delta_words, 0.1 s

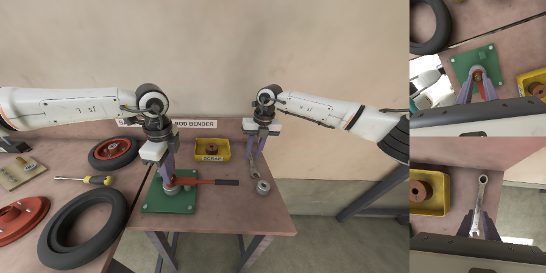R 206 415 426, 0 100 0, 100 0 -9, 29. L -115 373 283, -1 100 0, 20 0 98, 27. Base. Camera 454, 0 60 80, 100 0 0

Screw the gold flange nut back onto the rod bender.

R right 0 L away 1 ccw 28 B500500500
